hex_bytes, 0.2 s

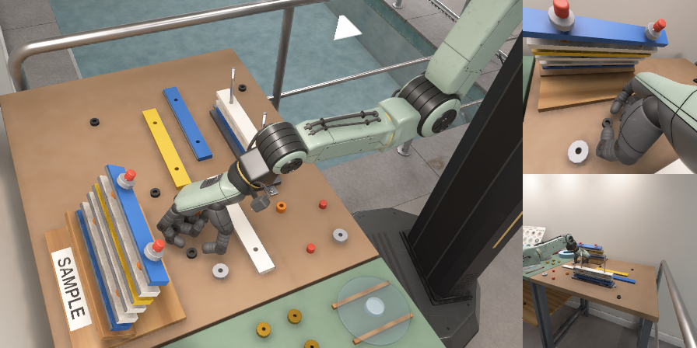R -54 798 501, -8 93 -37, -98 0 20, 17, tips 22 31 129, 23 81 130, 8 52 90, -13 48 80. Base. Camera 812, 7 75 66, 100 -9 0

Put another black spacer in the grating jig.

7F9826898800800800DB6800800800800800800800800800800800800800800800
